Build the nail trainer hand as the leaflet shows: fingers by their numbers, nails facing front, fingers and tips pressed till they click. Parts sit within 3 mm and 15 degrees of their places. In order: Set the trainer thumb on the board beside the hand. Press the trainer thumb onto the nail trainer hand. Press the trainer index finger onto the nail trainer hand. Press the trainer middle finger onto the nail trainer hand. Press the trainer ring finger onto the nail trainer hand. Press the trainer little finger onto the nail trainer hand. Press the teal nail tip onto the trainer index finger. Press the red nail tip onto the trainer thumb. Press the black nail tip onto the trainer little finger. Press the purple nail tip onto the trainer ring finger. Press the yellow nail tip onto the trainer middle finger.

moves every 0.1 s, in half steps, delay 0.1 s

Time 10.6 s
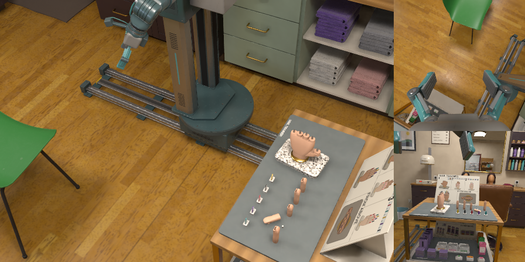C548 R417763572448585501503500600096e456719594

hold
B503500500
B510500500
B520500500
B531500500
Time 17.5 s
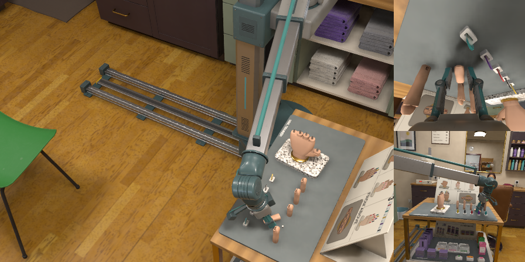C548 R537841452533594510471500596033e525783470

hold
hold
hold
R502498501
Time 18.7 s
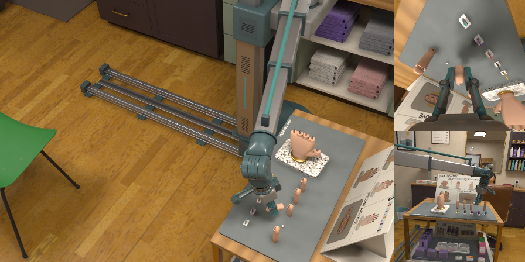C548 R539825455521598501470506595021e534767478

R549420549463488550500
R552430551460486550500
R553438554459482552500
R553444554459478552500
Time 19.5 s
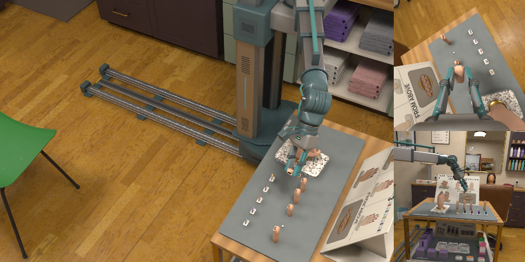C548 R557801473469583453441522578021e577753524

R557476555466460549500
R557482555468458549500
R557488552472454547500
R558494553475452543500
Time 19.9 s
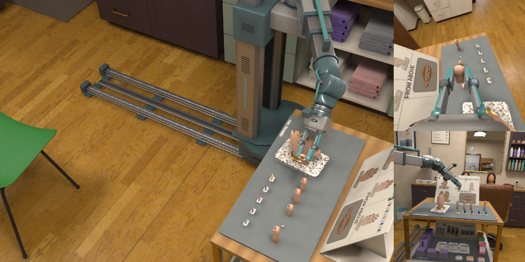C548 R567796482461559429419515557021e589760547

R560502557475448536500
R565510560474444526500
R570522564477442508500
R572532568479444495500
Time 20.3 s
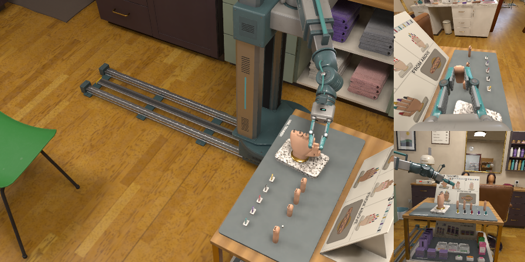C548 R578796492474538411404501528021e592769567

R571542567481446482500
R567554564485446480500
R565570560489444485500
R560578554493442495500
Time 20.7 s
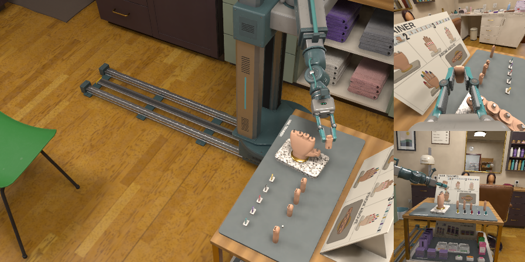C548 R590802504508527404401508494021e586778582

R552582548497440508500
R545586541500438517500
R538594536503436519500
R530598531508440520500
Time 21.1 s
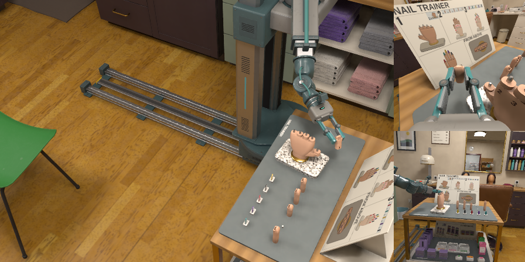C548 R600816513541524412409505459021e579791586

R521592522510452514500
R512580514510466510500
R505558503507480505500
R500538500
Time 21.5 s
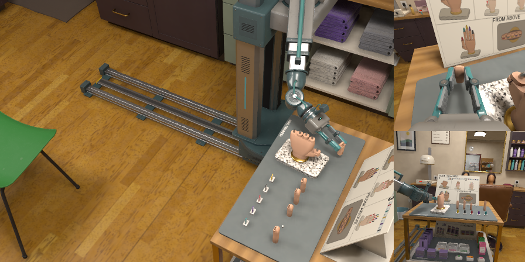C548 R605832518563532430426500433021e573801580

hold
hold
hold
R500500500500500500500
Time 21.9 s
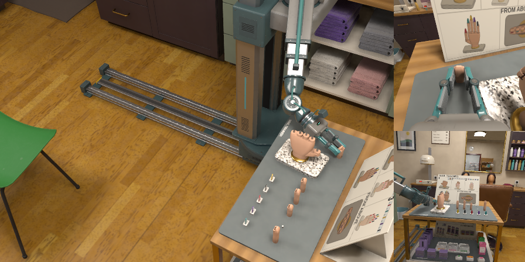C548 R605836519566533432428500430021e572804578

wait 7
R500500500500500500513
hold
hold
hold
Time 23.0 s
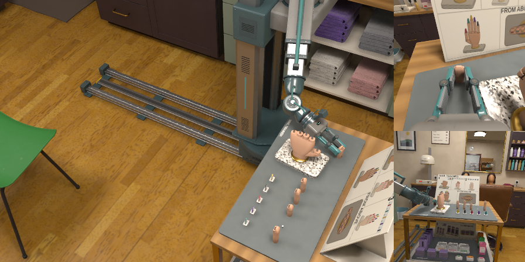C548 R605836519566533433428500430021e572804578

hold
hold
R500498500
R498486499502500501500
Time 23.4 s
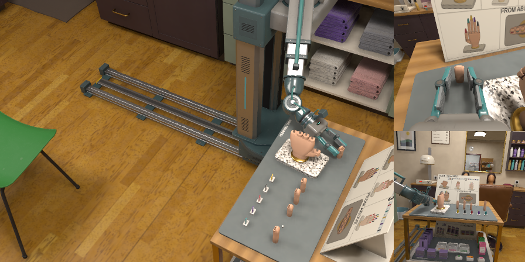C548 R605836519566533433428500430034e572804578

R498472499500502503500
R500448497499504502500
R502434497500510500500
R502440490503532495500
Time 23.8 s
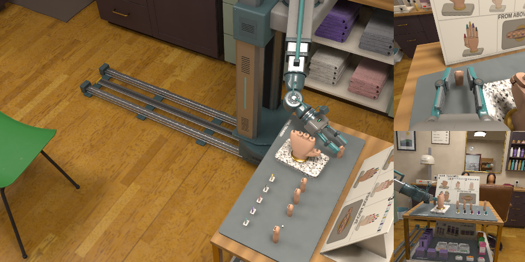C548 R605830518565534432428500431034e572800579

R503458485507552493500
R504480483511566491500
R503492485515568493500
R501502491514562498500
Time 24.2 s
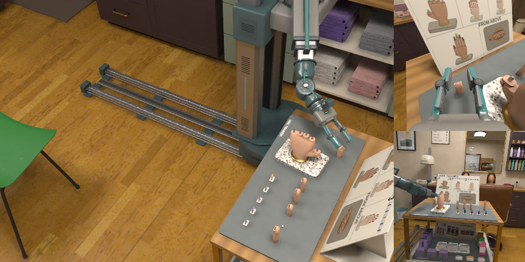C548 R606823516543536417410506456034e581792584

R502506494514554505500
R502506494510546510500
R502502494506538512500
R501502496506532512500
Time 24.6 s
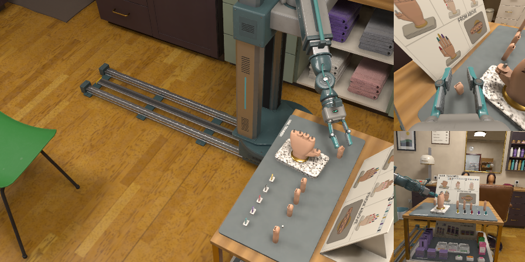C548 R606824514514543411401505487034e595789587

R501502498506530509500
R501504498506530509500
R502506501508540506500
R502506501509552501500
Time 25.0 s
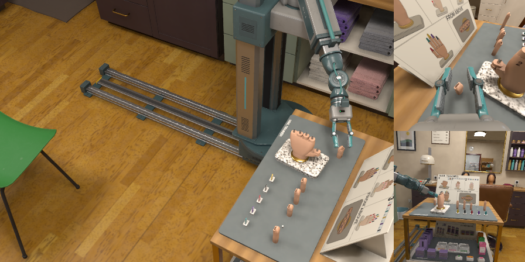C548 R606824514494546412400500506034e604787587

R502508501511564495500
R502508504511570491500
R501512508515572489500
R502514511518572488500
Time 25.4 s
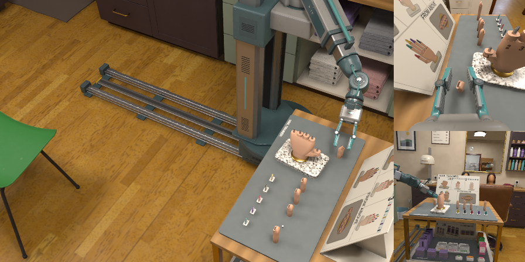C548 R607826514464553423410501543034e618786581

R502526511517560490500
R503542507515540493500
R499546504510522497500
R499540502
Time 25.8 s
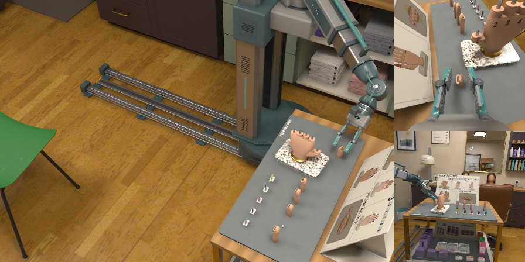C548 R607831516445562444429500570034e629786570

R500524500
R500510500
hold
hold
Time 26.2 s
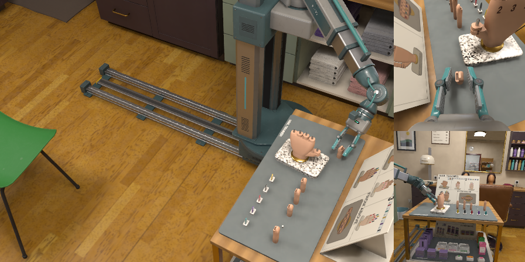C548 R607835516443562446431499572034e630790568

R500496500
R500494500500500500466
R500494500
hold
hold
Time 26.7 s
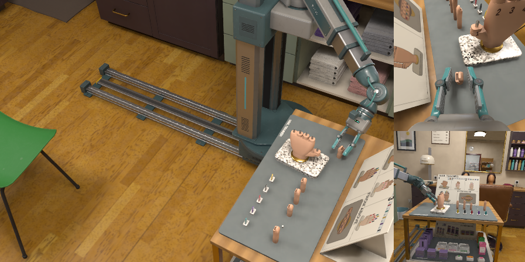C548 R607834516443562446431499572030e630790568

hold
hold
hold
hold
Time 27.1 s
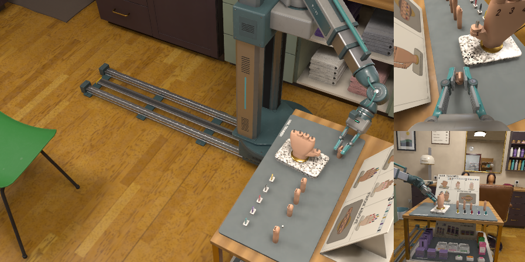C548 R607834516443562446431499572016e630789568

R500498500
R500486500
R498472499497496500500
R493458493488484504500
R488450486480466508500
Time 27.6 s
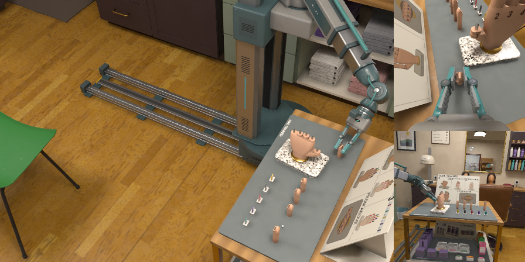C548 R607832516444562446430499572016e630788569

R483450483474452513500
R481450482474442516500
R479454481475438519500
R479456481480436518500
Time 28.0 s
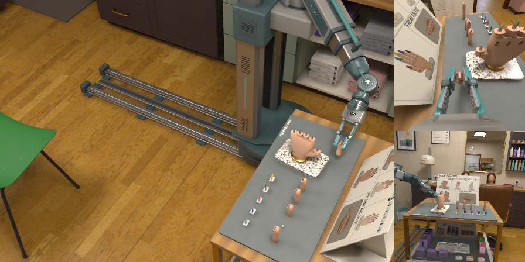C548 R604823513456550426415503552016e621786578

R480460483483436510500
R477460484487436501500
R476462486490440486500
R475462487493444475500
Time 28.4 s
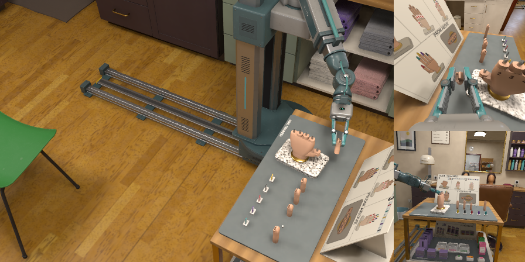C548 R600816510485539409401500516016e605784584

R474464489494444474500
R472466490497442481500
R474472492500440497500
R476478496501438513500
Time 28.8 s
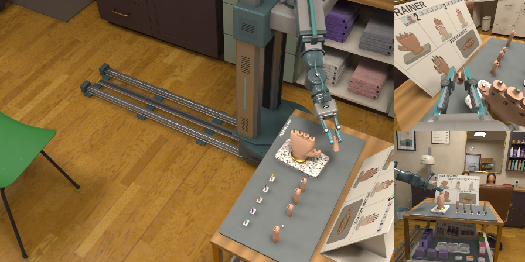C548 R596809508522535409403514481016e584781583

R478486497506438523500
R478490500509436529500
R476496500515438530500
R473500503518440530500
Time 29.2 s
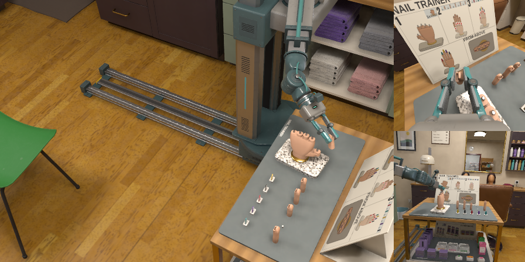C548 R592806507550542424416505446016e568776574

R469506503520450527500
R467512501519462521500
R471514499512478514500
R478512500
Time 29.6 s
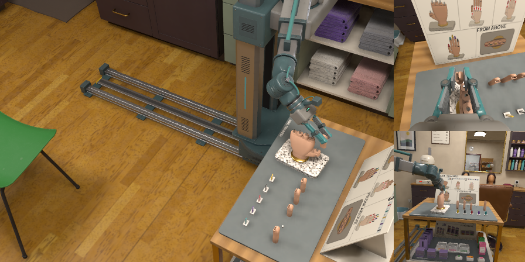C548 R586807507563558448436500423016e557769561

R488508499503496502500
hold
hold
hold
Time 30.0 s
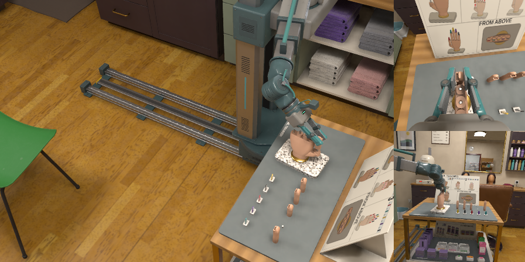C548 R583809507563562453440500420016e555769557

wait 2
R503502500
R503506500498502499500
R503510500
R500512500
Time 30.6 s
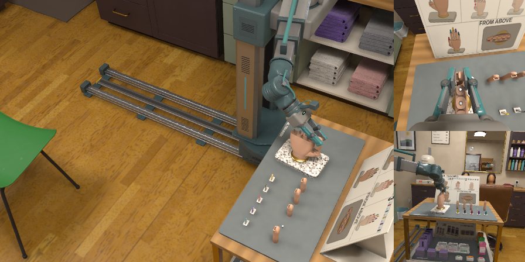C548 R584809507563561453440500420016e555769557

R500514500
R500514500
R502516501
R502514501
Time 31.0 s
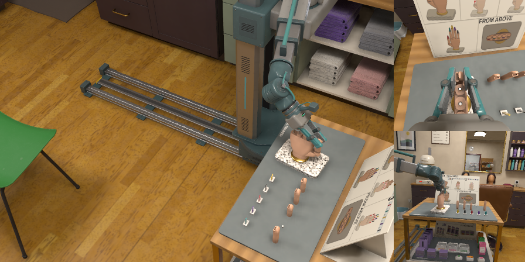C548 R584812507563561452439500420016e555771558

R502514501
R502514501
R502518501
R502520501
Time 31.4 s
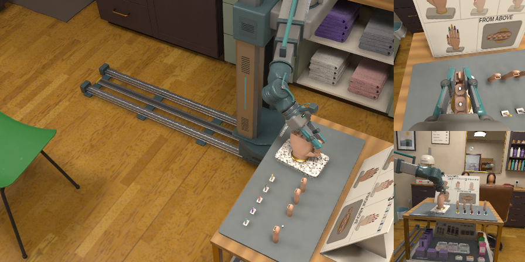C548 R583813507563561451439499421016e555773558

hold
hold
R502510501
R502502501503498502513
R502500501
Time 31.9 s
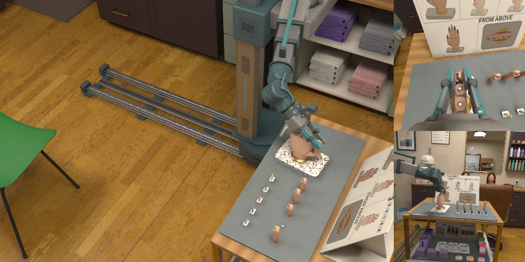C548 R584813507563560451439499421016e555773558

hold
hold
hold
hold
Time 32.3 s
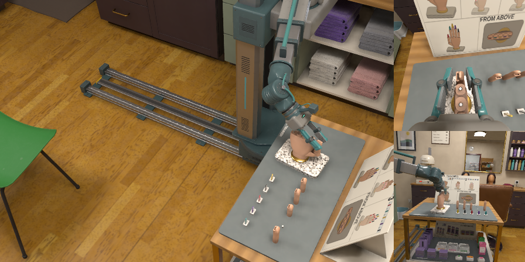C548 R584813507563561452440500420029e555773558

R501498498
R509492491
R519482484
R526472467498498499500
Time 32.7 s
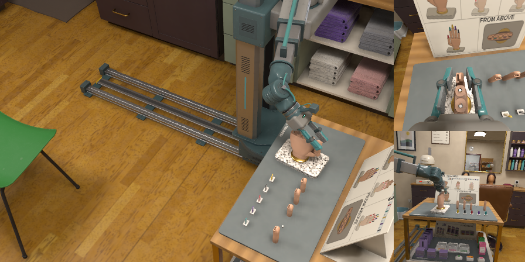C548 R584812506563561453440500420029e555772557

R524468448496494499500
R501478422491486499500
R471496402488482499500
R443524397490484498500
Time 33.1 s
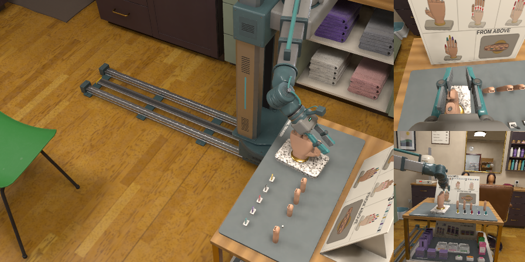C548 R587807496566560454444497417029e557769549

R428550408495488497500
R427578434502494494500
R434594459506500495500
R450596484508502496500
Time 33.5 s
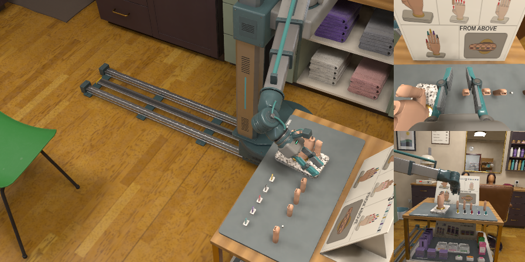C548 R575817481570557457450497414029e544777530

R467582501
R481558509
R490538508
R495518504
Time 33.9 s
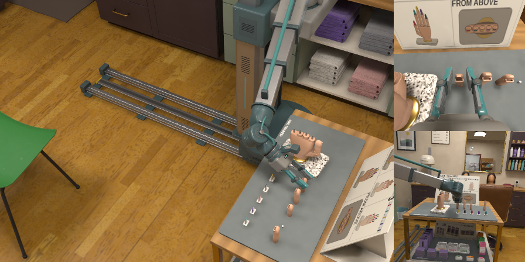C548 R569830481571557458449500414029e537791527

hold
R500502500
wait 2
R500500500500500500471
hold
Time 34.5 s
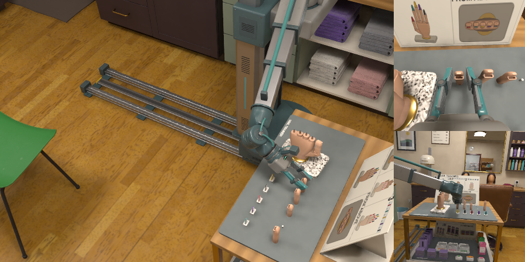C548 R569832481571557458449500414029e537792527

hold
hold
hold
hold
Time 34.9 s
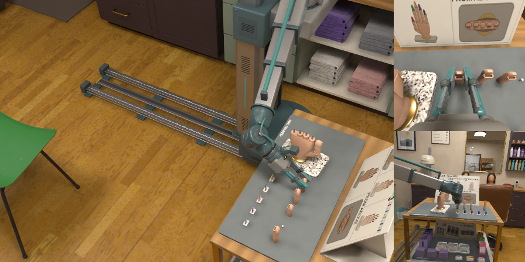C548 R569832481571557458449500414018e537792527

R500492500
R500478500
R500456500497504500500
R500434503491508499500
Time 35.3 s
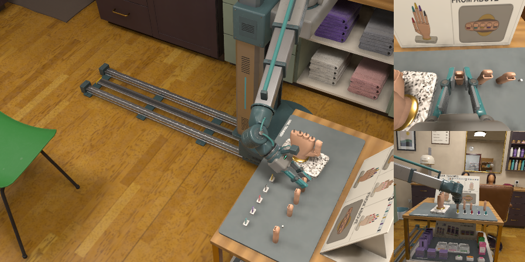C548 R569831481571557458449500414017e537791527

R501414506482518495500
R500402510472532490500
R500404514467546484500
R501410520463556479500
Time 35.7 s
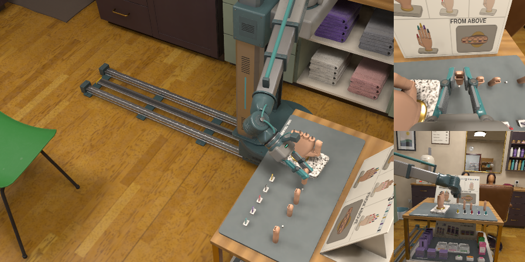C548 R569817482567551447441494420017e539782535

R501422523467562474500
R502432526472566473500
R500442527481568472500
R501448530486570471500
